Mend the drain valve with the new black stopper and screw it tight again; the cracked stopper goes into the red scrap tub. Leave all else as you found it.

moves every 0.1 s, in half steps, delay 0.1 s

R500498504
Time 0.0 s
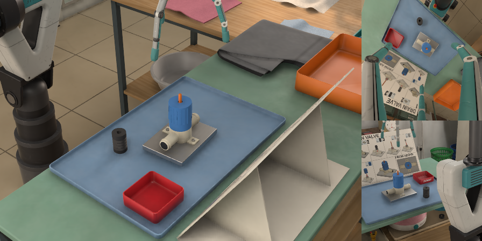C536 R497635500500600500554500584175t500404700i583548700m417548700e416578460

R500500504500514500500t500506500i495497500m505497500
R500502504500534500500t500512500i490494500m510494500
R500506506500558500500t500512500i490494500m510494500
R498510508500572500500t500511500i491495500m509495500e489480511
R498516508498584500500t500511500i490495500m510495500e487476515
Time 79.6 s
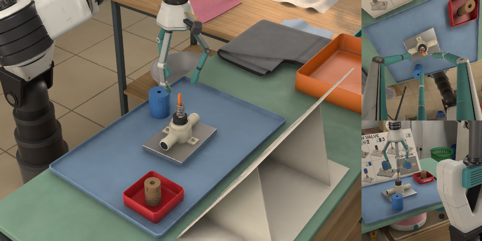C536 R493670515500600500400500492066t500460700i534520700m466520700e429605451

R454546601500478500500
R456566595500478500500
R459576586500480500500
R468570570500480500500
R475554555502482500500
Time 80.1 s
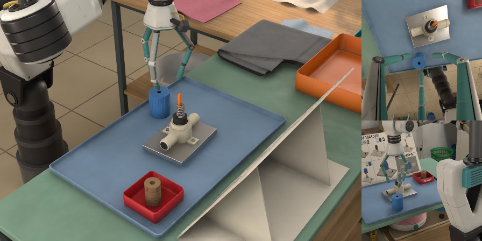C536 R485682533500600499403500477066t500460700i534520700m466520700e436608457

R484534535502484500500
R491518521502488500500
R495508510
hold
hold
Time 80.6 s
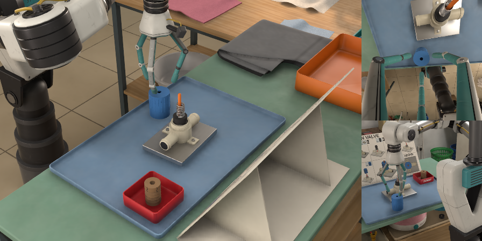C536 R483687538500600500405500470066t500460700i534520700m466520700e438611458

hold
R500498504
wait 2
R500512504
R500528504e504510502
R500552504
R502564506
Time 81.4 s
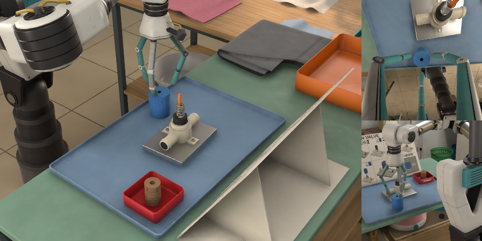C536 R483690538500600500405500470066t500460700i534520700m466520700e439613458

R500566504
R500558504
R498540504
R500524502
R500512502
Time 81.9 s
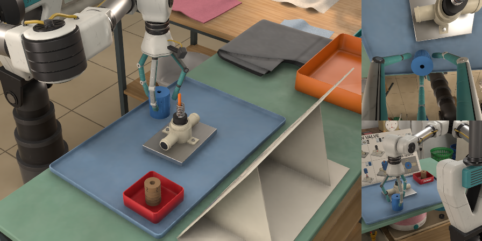C536 R483701538500600500405500470066t500460700i534520700m466520700e440619458

hold
hold
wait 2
R500498504498500500500t500505500i496498500m505498500
hold
Rt500505500i496497500m505498500
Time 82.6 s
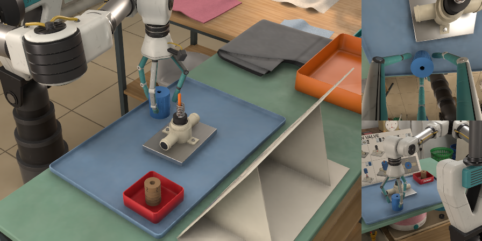C536 R483702538500600500405500470062t500463700i533519700m468519700e441620458

Rt500505500i496497500m504497500
R498500502t500505500i496497500m504497500
Rt500505500i495498500m500499500
Rt500502499i497499499m503498499
Rt500507498i490495497m511494497
Rt500513496i484491495m518490495
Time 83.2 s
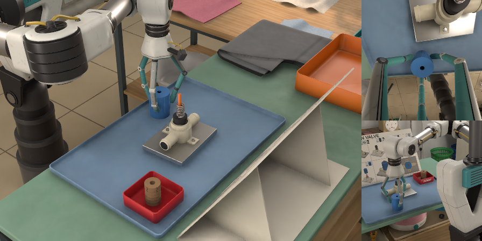C536 R483702538500600500405500470051t500469699i528516699m472516699e441620458

Rt500514497i482490495m519490495
Rm519490495
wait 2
R500478502500498500500
R500456502500496500500
R504422494500492500500
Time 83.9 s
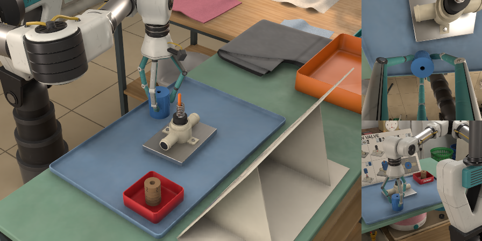C536 R483701538500600500405500469050t500470699i528516699m472516699e440619458

R509400483500488500500e477448491
R518386461500484500500e467444484
R528380442500482500500e461450478
R532378430500480500500e457456475
R535380422500478502500e461464478
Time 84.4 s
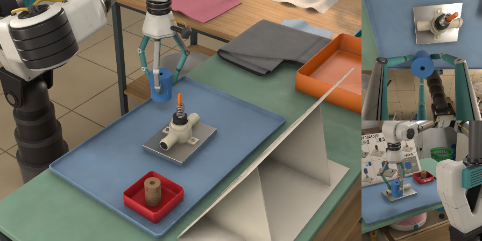C536 R486681531500600500408500460050t500470699i528516699m472516699e434608455

R537388416500478502500e467470482
R542402410500478502500e471480482
R541434412500478500500e477492483
R537468420498478500500
R526516443498480500500
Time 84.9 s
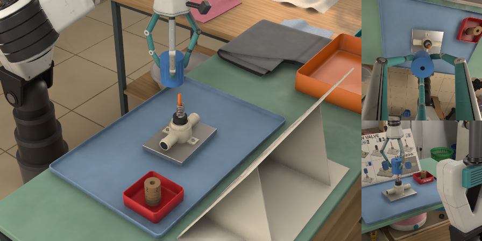C536 R494661514500600501415500447050t500470699i528516699m472516699e428604451

R514552469498482500500
R507578490498484500500
R502586500498488500500
R500578504e503542488
R500564504e499534488
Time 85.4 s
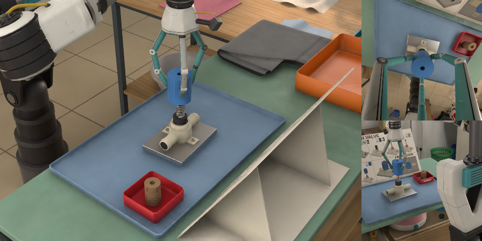C536 R497673507499600500422499437050t500470699i528516699m472516699e429614448

R498542504e498522492
R500524502e498516494
R500512502e498510496
Re496504496
hold
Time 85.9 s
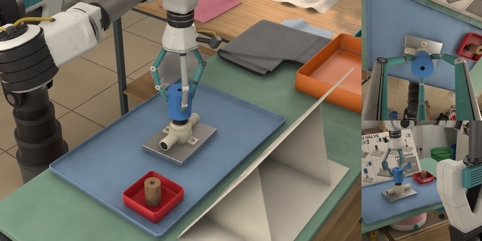C536 R497681507499600500423499437050t500470699i528516699m472516699e429616447

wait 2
Ri481491495m519490495
R500498504
R500500504
R500504504
R500508504
R500510504500498498500
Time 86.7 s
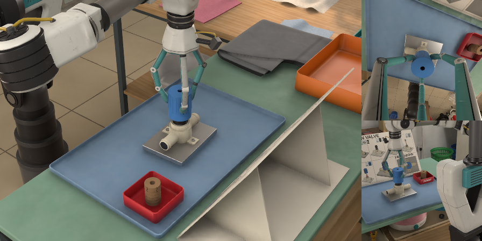C536 R497682508499600500423499437050t500471699i528516699m472516699e429616447

R500510504
R498510504
R498510502
R498512502
R500510502
